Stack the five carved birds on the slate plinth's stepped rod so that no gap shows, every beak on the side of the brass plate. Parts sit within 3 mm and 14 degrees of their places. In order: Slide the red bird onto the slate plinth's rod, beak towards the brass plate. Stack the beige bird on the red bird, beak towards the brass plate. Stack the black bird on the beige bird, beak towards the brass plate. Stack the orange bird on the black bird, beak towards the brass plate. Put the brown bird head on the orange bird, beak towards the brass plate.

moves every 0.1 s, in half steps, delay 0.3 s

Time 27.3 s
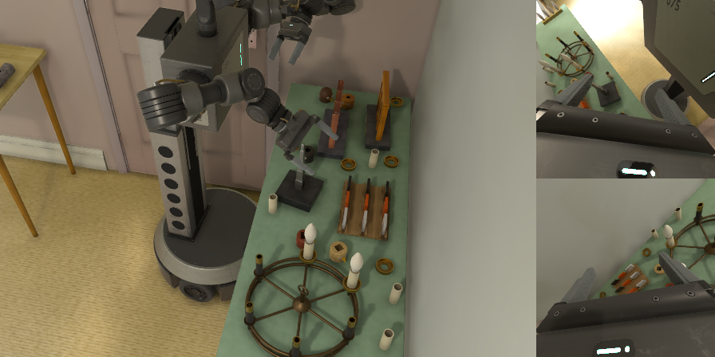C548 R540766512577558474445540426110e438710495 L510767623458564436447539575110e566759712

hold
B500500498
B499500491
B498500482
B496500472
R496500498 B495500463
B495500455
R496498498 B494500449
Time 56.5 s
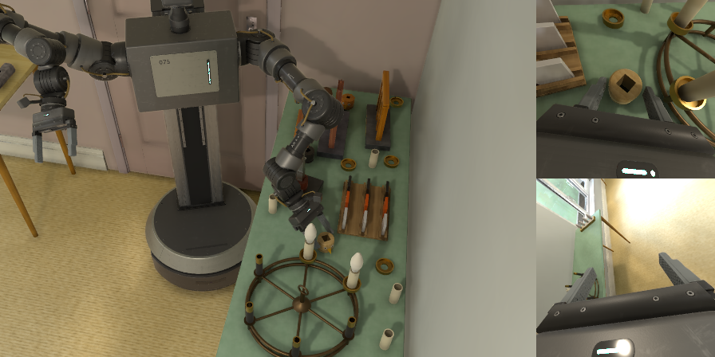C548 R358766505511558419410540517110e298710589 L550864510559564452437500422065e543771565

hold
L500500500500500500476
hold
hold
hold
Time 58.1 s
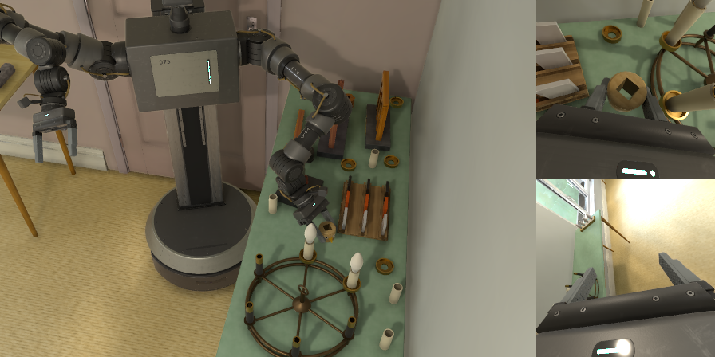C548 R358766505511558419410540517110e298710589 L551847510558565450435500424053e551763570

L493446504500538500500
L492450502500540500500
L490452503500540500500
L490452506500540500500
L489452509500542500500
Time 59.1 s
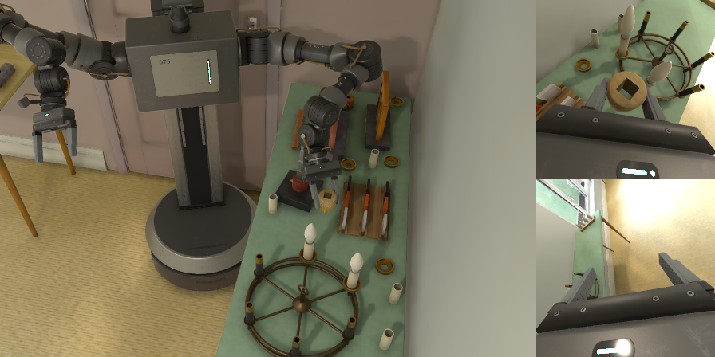C548 R358766505511558419410540517110e298710589 L547817513517564425402500479053e578752607

L487456522500540500500
L486458524500540500500
L486460527501540502500
L485460530501540502500
L484464532500540500500
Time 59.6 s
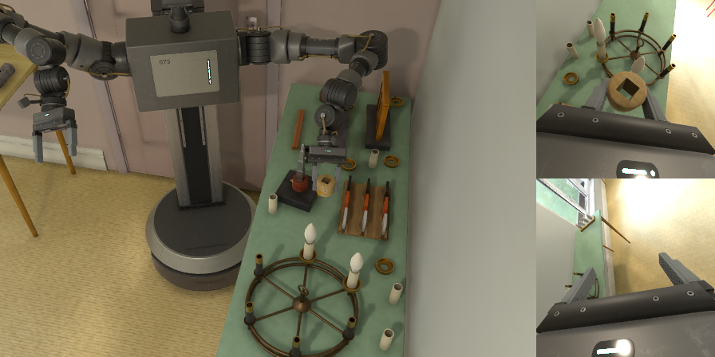C548 R358766505511558419410540517110e298710589 L543805518489564424401501514053e584753623

L484468535500540500500
L484470540500540500500e504498526
L483472542500538500500e503496524
L481478546500540500500e502494522
L480484549500540500500e501500518
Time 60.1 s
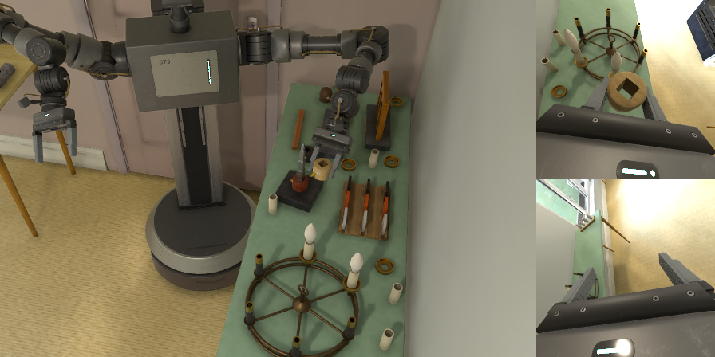C548 R358766505511558419410540517110e298710589 L539796526463564433413500548053e586754632

L483488550500540500500
L482494552503540501500
L482500552503540501500
L483504554500540500500
L485506553500540500500
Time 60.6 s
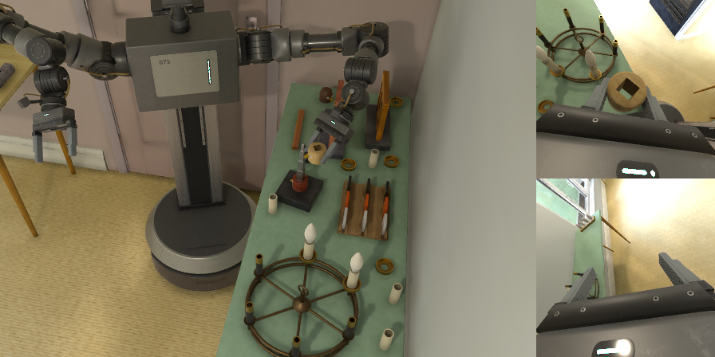C548 R358766505511558419410540517110e298710589 L534792539442564450435500576053e586754637

L485510553500540500500
L484514551502540499500
L485518553502540499500
L484520556500538500500
L483524561501534502500
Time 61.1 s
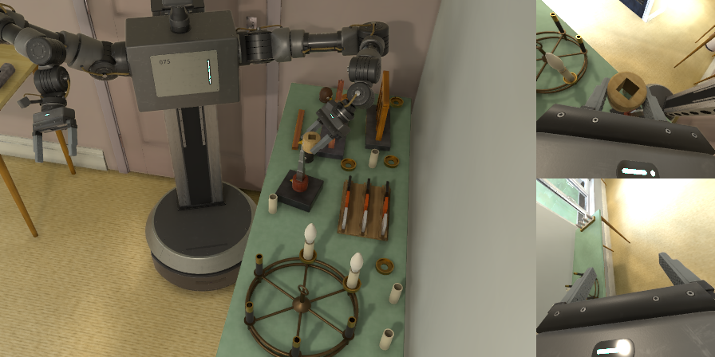C548 R358766505511558419410540517110e298710589 L530794553428564474466500594053e587754637

L485526558501524502500
L488524547502512499500
L495514526
hold
hold
